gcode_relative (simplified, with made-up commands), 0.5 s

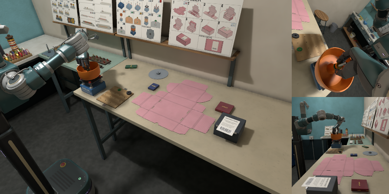R 515 -46 189, 0 0 -100, -80 -60 0, 20, tips 15 27 125, 24 62 126, 7 63 126, -9 40 66, -21 39 60. Base. Camera -202 -1170 834, 60 53 -60, 61 -79 -9

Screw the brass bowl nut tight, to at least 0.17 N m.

G91 G1 X-0.2 Y-0.4 Z-0.6 A0.2 B0.0 C-41.5 S2.8
M100 (thumb) 1.1 16.9 -4.0
M100 (index) -0.6 -4.9 -2.1
M100 (middle) -0.9 -2.1 -2.3
M100 (ring) 0.1 0.1 -3.8
M100 (little) 0.1 0.0 -2.8
